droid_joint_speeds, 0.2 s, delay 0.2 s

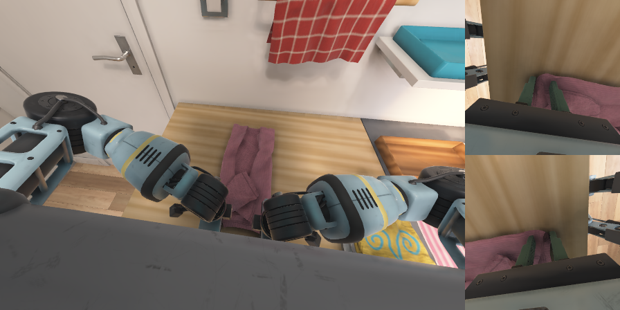R joints 89 26 -100 133 54 -90 19, 283 -66 15, 10 4 -99, -100 1 -9, 30. L joints 103 25 -111 131 60 -78 23, 299 70 15, 9 -4 -100, 100 1 9, 29. Torso joints 433. Base. Head 8 55. Camera 171 10 532, 57 8 -82, 14 -99 0

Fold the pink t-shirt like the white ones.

[0.07, 0.00, -0.04, -0.05, 0.07, 0.08, -0.02, 0.82, 0.00, 0.01, 0.00, -0.05, 0.01, 0.03, -0.05, 0.83, 0.003, 0.000, 0.000, 0.00, 0.00, 0.00]
